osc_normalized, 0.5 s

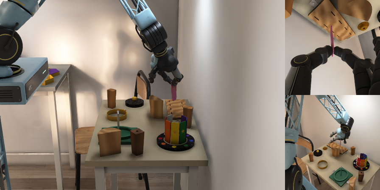R 706 248 973, 32 47 -82, -75 66 8, 0, tips 0 -10 175, 30 99 175, 0 10 177, -30 95 176. Camera 561 -1280 1462, 1 94 -34, 100 -1 -1

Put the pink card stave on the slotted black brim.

[-0.011, -0.469, 0.100, 0.023, 0.066, -0.562, 1.00, 0.000, 0.000, 0.000, 0.000, 0.000, 0.000, 0.000, 0.000, 0.000, 0.000, 0.000, 0.000]
